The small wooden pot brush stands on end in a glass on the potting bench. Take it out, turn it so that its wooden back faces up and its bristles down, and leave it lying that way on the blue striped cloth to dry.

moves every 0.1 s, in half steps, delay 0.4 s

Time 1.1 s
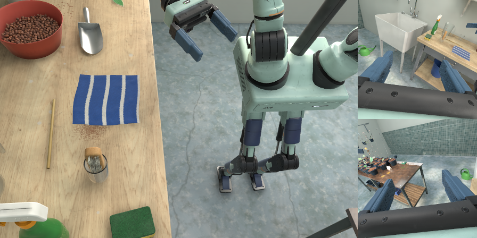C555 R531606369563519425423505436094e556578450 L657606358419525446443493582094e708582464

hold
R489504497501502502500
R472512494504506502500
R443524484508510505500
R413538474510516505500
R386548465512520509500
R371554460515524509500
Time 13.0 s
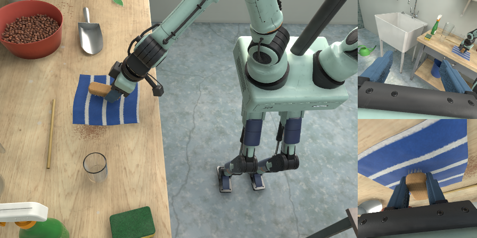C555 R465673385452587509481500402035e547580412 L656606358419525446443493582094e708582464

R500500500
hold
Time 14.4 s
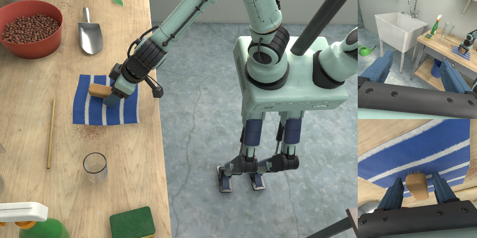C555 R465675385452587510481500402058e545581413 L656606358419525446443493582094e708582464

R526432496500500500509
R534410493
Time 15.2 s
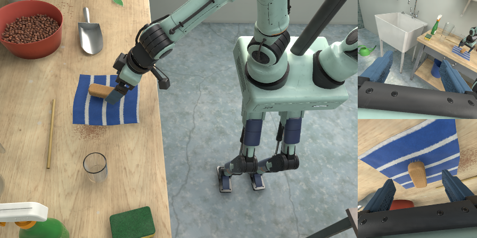C555 R469665385452587510481500402094e559577405 L656606358419525446443493582094e708582464

hold
hold
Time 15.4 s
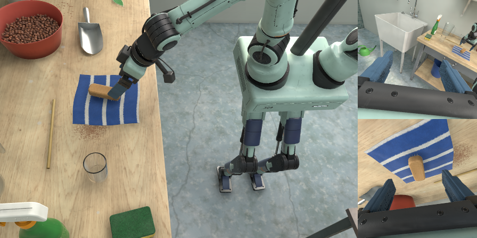C555 R472656384452587510481500402094e565575402 L657606358419525446443493582094e708582464

hold
hold
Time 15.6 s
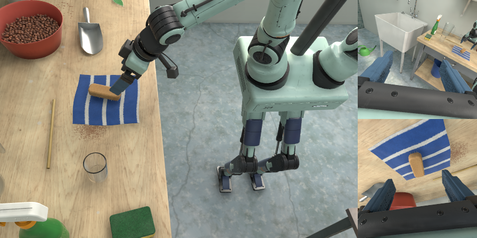C555 R474652383452587509481500402094e568575401 L657606358419525446443493582094e708582464

hold
hold
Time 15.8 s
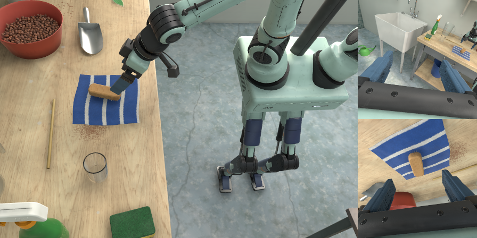C555 R474651383452587509481500402094e569575401 L657606358419525446443493582094e708582464

hold
hold
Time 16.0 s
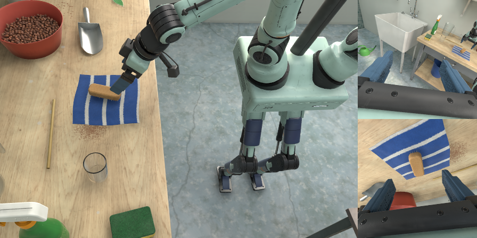C555 R474651383452587509481500402094e569575401 L657606358419525446443493582094e708582464

hold
hold
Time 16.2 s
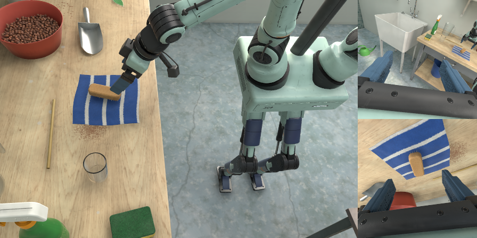C555 R474651383452587510481500402094e569575401 L657606358419525446443493582094e708582464

hold
hold
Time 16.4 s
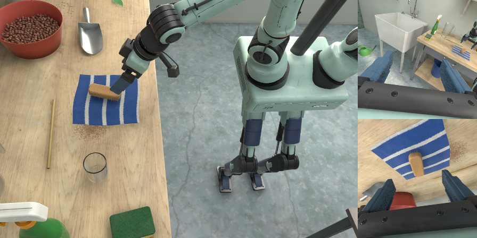C555 R474651383452587510481500402094e569575401 L657606358419525446443493582094e708582464

hold
hold
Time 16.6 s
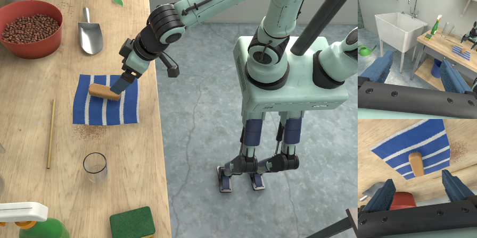C555 R474651383452587510481500402094e569575401 L657606358419525446443493582094e708582464

hold
hold
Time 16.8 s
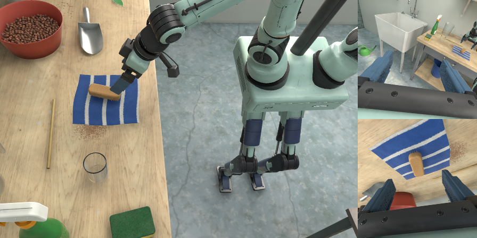C555 R474651383452587510481500402094e569575401 L657606358419525446443493582094e708582464

hold
hold
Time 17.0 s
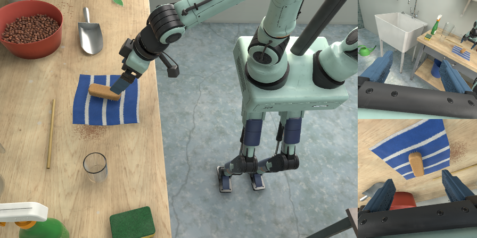C555 R474651383452587510481500402094e569575401 L657606358419525446443493582094e708582464

done
